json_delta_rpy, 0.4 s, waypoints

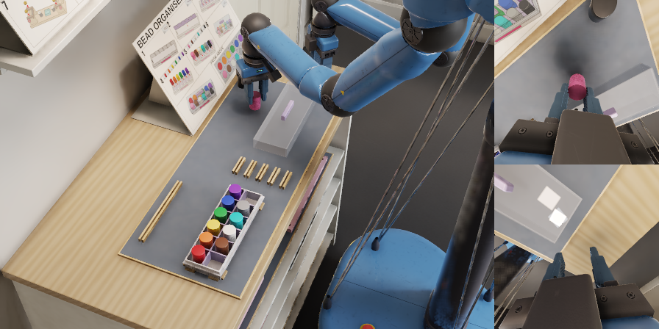R 404 -216 81, 0 0 -100, 70 -71 0, 46. L 525 -44 72, 0 0 -100, -71 -71 0, 29. Base. Camera -40 1305 1344, 28 -63 -72, -92 -40 -1

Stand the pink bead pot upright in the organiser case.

{"right": {"position": {"x": -0.2, "y": 0.2, "z": 0.1}}, "left": {"position": {"x": -16.0, "y": 71.4, "z": 37.6}, "rotation": {"roll": 0.0, "pitch": 0.1, "yaw": 0.0}, "grip": 0.00}}
